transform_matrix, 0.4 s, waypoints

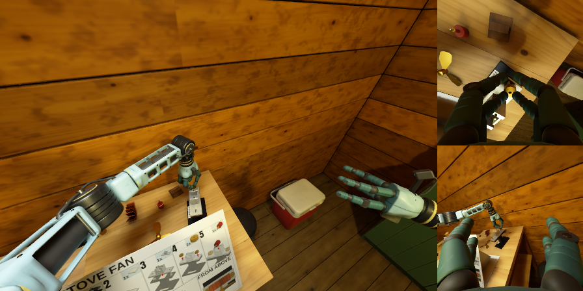R 436 -328 370, 60 80 -7, 73 -58 -37, 112, tips 19 -66 131, 19 66 131, -19 66 131, -19 -66 131. L 580 166 134, 0 0 -100, 82 -58 1, 6, tips 19 11 132, 19 -11 131, -19 -11 130, -19 11 131. Base. Camera 137 5 714, 78 5 -62, 7 -100 0
right matrix: 0.334 0.730 0.596 0.436 -0.169 -0.576 0.800 -0.328 0.927 -0.367 -0.069 0.370; gripper: 0.112; thumb: 0.019 -0.066 0.131; index: 0.019 0.066 0.131; middle: -0.019 0.066 0.131; ring: -0.019 -0.066 0.131
left matrix: 0.577 0.817 0.005 0.580 0.817 -0.577 -0.004 0.166 0.000 0.006 -1.000 0.134; gripper: 0.006; thumb: 0.019 0.011 0.132; index: 0.019 -0.011 0.131; middle: -0.019 -0.011 0.130; ring: -0.019 0.011 0.131
base: 0.000 0.000 0.000

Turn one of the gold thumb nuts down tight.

right matrix: 0.334 0.730 0.596 0.438 -0.168 -0.576 0.800 -0.328 0.928 -0.367 -0.070 0.369
left matrix: 0.988 -0.152 0.008 0.589 -0.152 -0.988 -0.001 0.147 0.008 -0.001 -1.000 0.128; thumb: 0.019 0.011 0.131; middle: -0.019 -0.011 0.131
